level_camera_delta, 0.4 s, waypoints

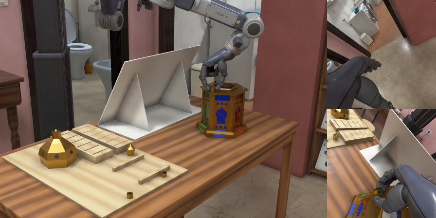R 171 377 1316, 0 100 -1, -95 1 33, 17, tips 15 31 124, 24 63 125, 6 63 125, -10 41 66, -21 39 59. L -97 198 2167, 0 100 0, -48 0 -88, 96, tips 15 12 123, 21 -106 124, 4 -106 125, -13 -107 122, -28 -104 102. Base. Camera 553, 0 33 94, 100 -1 0

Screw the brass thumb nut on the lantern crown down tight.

R500500500500500500492t500504500i500495500m500495500r500500500l500500500 L500500500 B500500500
